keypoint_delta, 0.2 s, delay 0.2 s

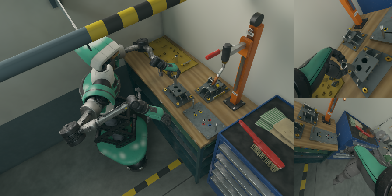R -76 939 630, 0 100 0, 100 0 -1, 96, tips 15 -12 123, 21 106 124, 4 106 125, -13 107 122, -28 104 102. L 46 1051 1072, 9 99 12, -99 11 -12, 19, tips 15 -29 124, 24 -63 125, 6 -63 125, -10 -43 56, -22 -41 51. Base. Camera 1217, -11 76 64, 99 15 0

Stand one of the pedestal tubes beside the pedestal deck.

R500500500500500500500500501 L498514477516498503487501499t500481494i499507498m500510496r500501500l501501501 B500500500
